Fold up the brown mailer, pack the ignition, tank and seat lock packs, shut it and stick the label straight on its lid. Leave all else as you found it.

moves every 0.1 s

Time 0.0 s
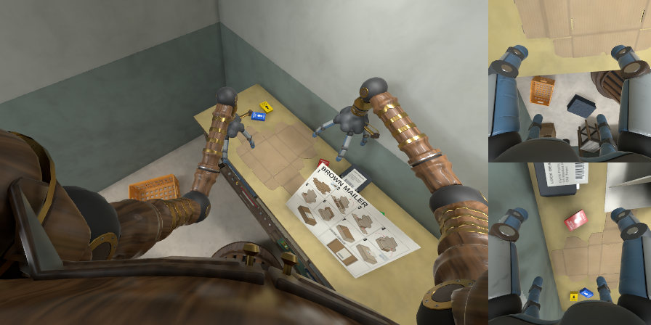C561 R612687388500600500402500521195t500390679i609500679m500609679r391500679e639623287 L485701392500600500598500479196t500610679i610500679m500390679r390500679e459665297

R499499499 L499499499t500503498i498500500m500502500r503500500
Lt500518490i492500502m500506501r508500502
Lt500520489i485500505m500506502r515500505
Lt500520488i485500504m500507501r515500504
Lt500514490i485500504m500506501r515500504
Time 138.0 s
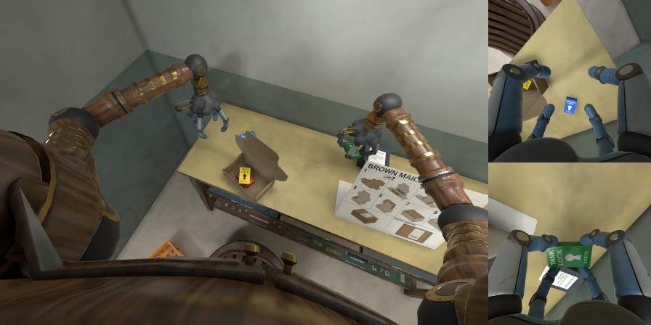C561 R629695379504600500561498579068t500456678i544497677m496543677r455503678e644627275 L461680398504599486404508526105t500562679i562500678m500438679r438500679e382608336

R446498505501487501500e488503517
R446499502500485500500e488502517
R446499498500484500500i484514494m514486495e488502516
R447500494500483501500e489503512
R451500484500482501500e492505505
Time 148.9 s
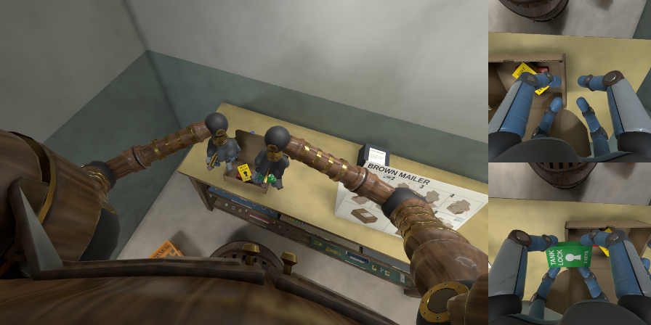C561 R526696344502600502457499590068t500456678i544497677m497543677r455503677e616639294 L477701365502600505410504457052t500536679i535500678m501465679r465500678e385638311

R454499521t499512496e461497531 L455478507
R457503521t499512495e462496528 L455479513498504500500
R462509521t499512495e465496523 L460478519496510499500
R478521517t499512496e477500511 L475478528495518499500
R494531512t499512496e490505499 L491478535494525498500
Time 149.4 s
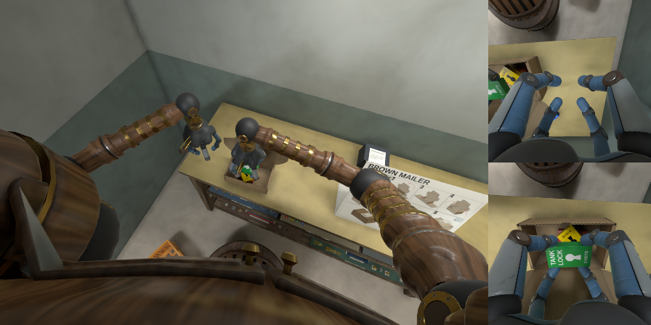C561 R506701355502600502457499590068t500456677i544498677m497543677r455503677e598638307 L457689375504600500404504471052t500536679i535500679m500464679r465500678e373625310

R503530507t499512496e497507494 L503479537494527497500
R504524503t499512496e499506495 L506481535494526497500
R503517501t499512496 L504484527495522497500
R502511501501500500500t499512496 L502488518497515498500
Rt499512495 L501494508499508499500
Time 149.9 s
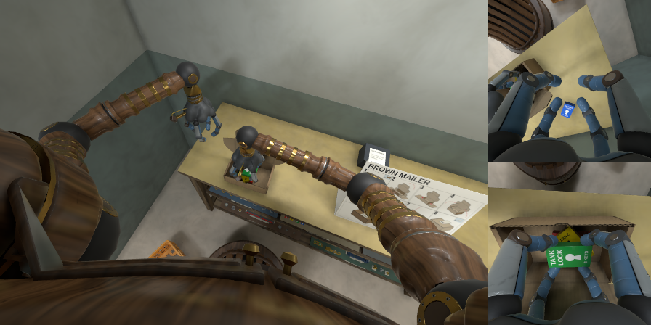C561 R506713358501600503457498590068t500456678i544497677m497543677r455503677e596641304 L457680390506599486401508514052t500536679i535500679m500464679r465500678e377612328

R501500499t499512495 L501498501
Rt499512495
Rt499512496 L501499499501499500500
R501500499t499511496 L501499499
Rt499511496
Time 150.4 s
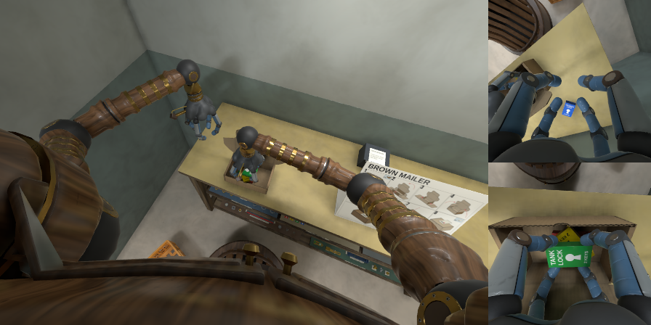C561 R506713358501600504457497590068t500456678i544497677m497543677r455503677e596641304 L457680392506599487402508516052t500536679i535500679m500464679r465500678e377611329

Rt499512496
Rt499512496 L501499498
Rt499512496
Rt499512496
Rt499512496 L501499499
Rt499512496
Rt499506498i492504497m504492498r509496497
R501498499t500500499i499500500m500499500r501500500
Rt500499500i501500500m500501500r499500500
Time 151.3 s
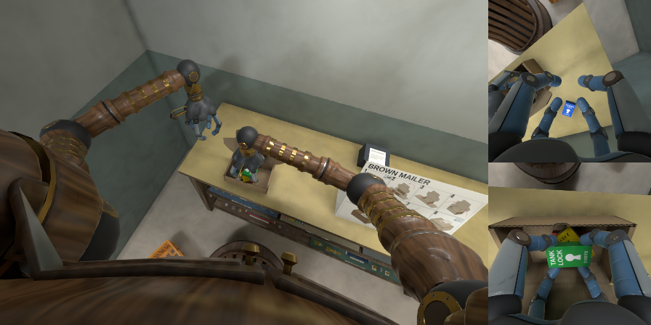C561 R506713358501600504457497590069t500455678i544496677m496544678r453504678e596641304 L457680391506599487402508516052t500536679i535500679m500464679r465500678e377612328

Rt500498500i502501500m501502500r499499500
Rt500498500i502502500m501502500r498498500
Rt500497500i503502500m501503500r498498500
Rt500493500i508503500m502509500r493497500
Rt500492501i509503501m504511501r492497501
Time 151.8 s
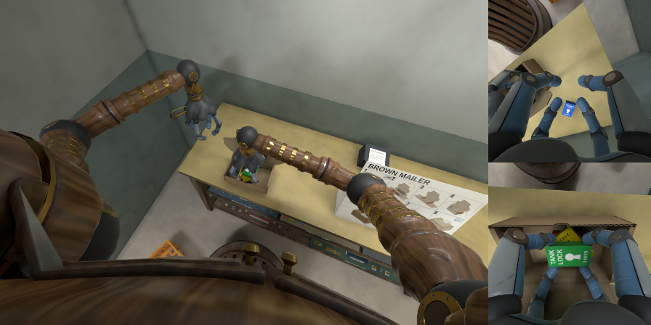C561 R506713358501600504457497590078t500450678i549498677m497548678r450502678e596641304 L457680391506599487402508516052t500536679i535500679m500464679r465500678e377612328

Rt500495501i506502501m504511501r495498501
Rm503508501
hold
R500498499
R501494497m500501500
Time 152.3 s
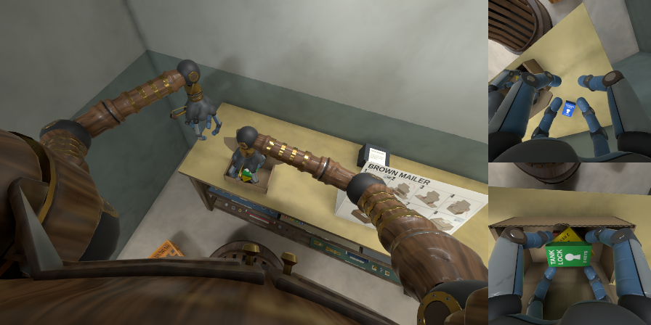C561 R506713358501600504457497590094t500445679i555500678m502559679r445501679e596641304 L457680391506599487402508516052t500536679i535500679m500464679r465500678e377612328

R503487493m499500500
R503478488m499497500
R502469485500499500500m499496500
R500469486e505493505
R499475489
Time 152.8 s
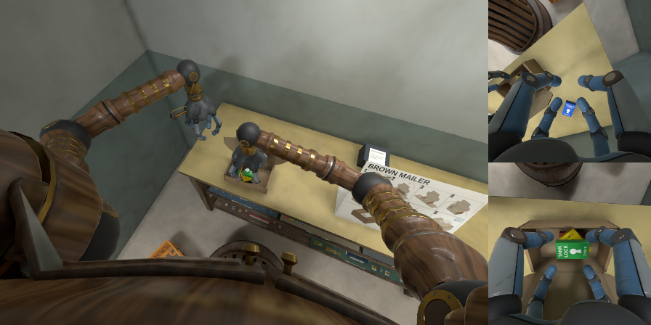C561 R506700352501600504456497590091t500445679i555500678m500556679r445501679e599640304 L457680391506599487402508516052t500536679i535500679m500464679r465500678e377612329

R499484493
hold
R500498498
hold
hold
hold
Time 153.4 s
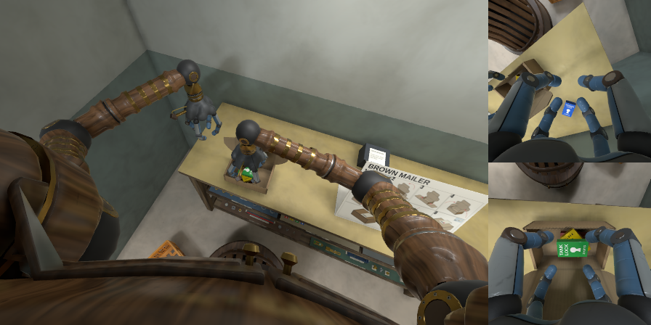C561 R506697351502600504456497590091t500445679i555500678m500555679r445501679e599639305 L457680391506599487402508516052t500536679i535500679m500464679r465500678e377612328

R510497494t500503500i498500500m500497500r503499500 L507498500500502500500
R522494489t500508500i493500500m500491500r509499500 L514497502500503500500
R534492485t500512500i489500500m500488500r512500500e529501483 L522495503499505500500
R542490482t500512500i489500500m500488500r512500500e540490486 L527494504499506500500
R546489481499498501500t500511500i489500500m500488500r512500500e547480488 L523494504500505500500
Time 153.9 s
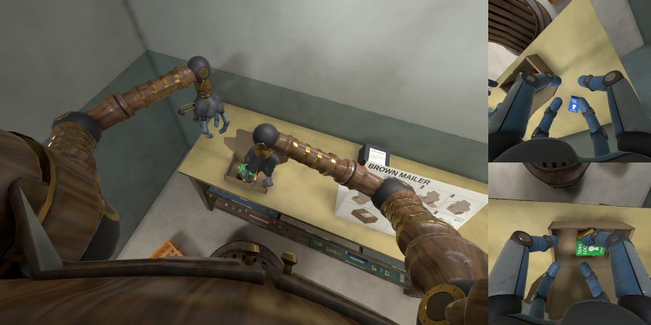C561 R522693344501600504456496590064t500459679i544500679m500543679r457500679e612638298 L467678394505599485403509523052t500536679i535500679m500464679r465500678e383610335

R548488482499495501500t500505500i491500500m500494500r505500500e546481483 L516496503500503499500
R548488484498492501500t500504500i496500500m500495500r505500500e543485476 L508498500500502499500
R547488485498490502500t500501500i500501500m500498499r502500499e542484473
R548487488498488502500t500504499i496500499m500493498r507500498
R549487491497486503500t500501500i498500500m500499500r501500500
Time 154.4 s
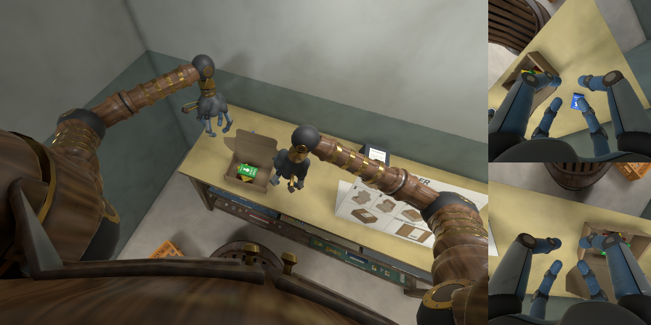C561 R547686337496600502440496580050t500465678i537500678m500534678r465500678e637629285 L469678394506599485404510526052t500536679i535500679m500464679r465500678e386610337

R549488501497483504500t500502499i497500499m500497499r503500499
R546488512497481504500t500499501i500500501m500502501r498500501
R538488526497479504500
R527489537498479504500
R510489543498481504500
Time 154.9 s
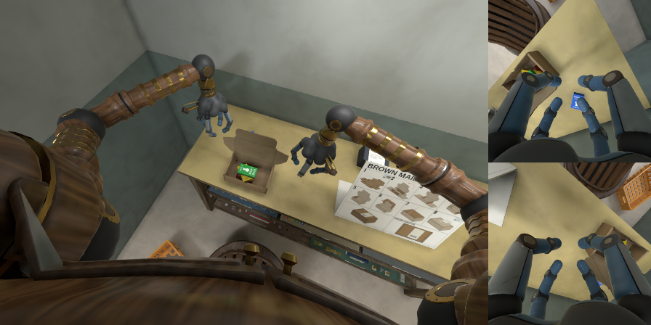C561 R566681350488599495415493553051t500464679i536500679m500535679r464500679e650615280 L469678395506599485404510526052t500536679i535500679m500464679r465500678e385610337

R494490542499484504500e487482538 L499499499
R487492533500489502500
R487494521501493501500
R492497509
hold
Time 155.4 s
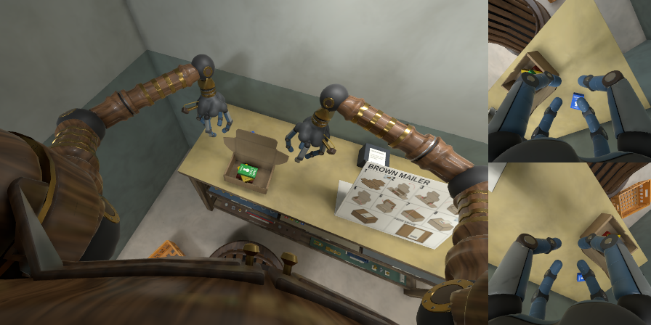C561 R561678363486599491408491539052t500464679i536500679m500536679r464500679e644609293 L469678394506599485404510526052t500536679i535500679m500464679r465500678e386610337

hold
R500500498
R500500499500500500500
hold
L499499500
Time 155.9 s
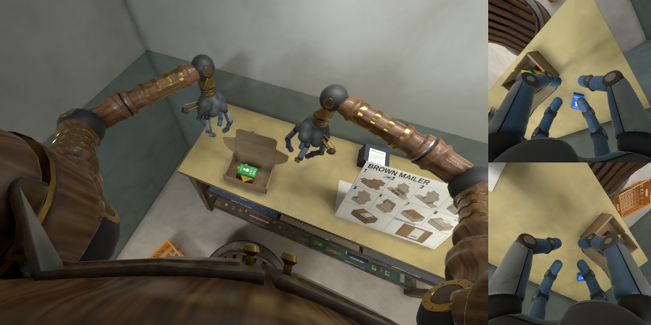C561 R561678363486599492408490539052t500464679i536500679m500536679r464500679e644609294 L469678394506599485404510526052t500536679i535500679m500464679r465500678e386610337

hold
hold
hold
R491502502 L509503496
R481505506 L519506493
R474508509499500501500 L527508490499500501500
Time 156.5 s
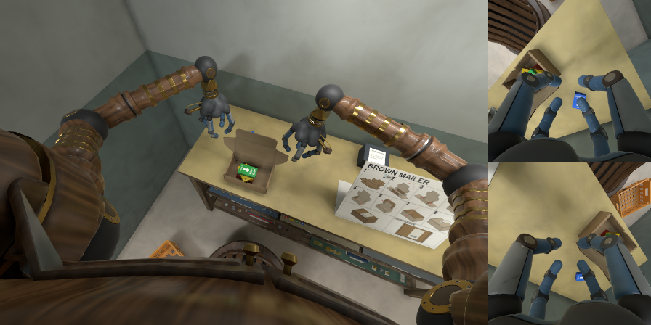C561 R557679364486599491408490539052t500464679i536500679m500536679r464500679e641610297 L473679393506599484404510526052t500536679i535500679m500464679r465500678e388611338

R472509510 L529508490e521504511
R471510510499500500500 L531509489499500500500e522504511
R472509510499501500500 L530509489499499500500
R477507508500506501500 L524507491500494500500
R485504505501512501500e490505506 L517504494500489500500
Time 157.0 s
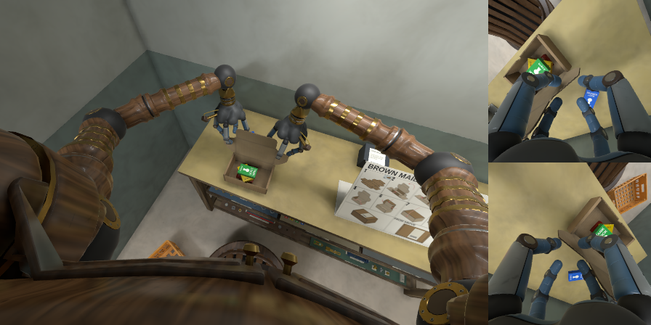C561 R542684370485598489410491543052t500464679i536500679m500536679r464500679e629614306 L488685388505598483403509522052t500536679i535500679m500464679r465500678e398615342

R493502503501516500500e495506501 L511502497500485500500
R497501502500518500500e497509496 L506502498500482500500
R499501499500519503500 L501501499498481498500
R500500497500519505500 L499499498497481496500
R501499496499518507500 L499499497496482496500
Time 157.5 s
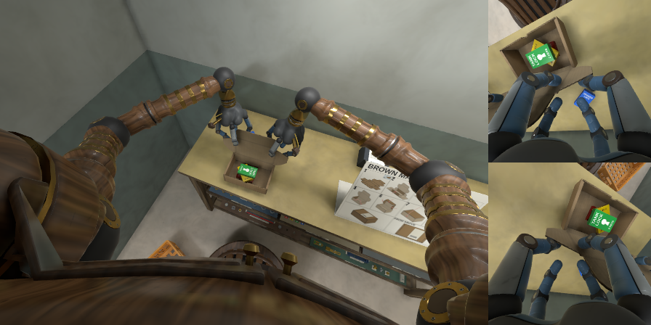C561 R540685371479598495430488570052t500464679i536500679m500536679r464500679e630619301 L491685388513598483401511489052t500536679i536501679m500464679r465500678e398621338

R501498496499518508500t500500499e506515482 L498498497494482495500
R502499496498518508500 L498498497493482495500e495511489
R501499495497517509500i497502499 L497498497493483495500
R500498494498516510500i497503498 L498499495492484493500i497497499
R498498493499516511500i496504498 L498499493492484491500t500500501i497496498
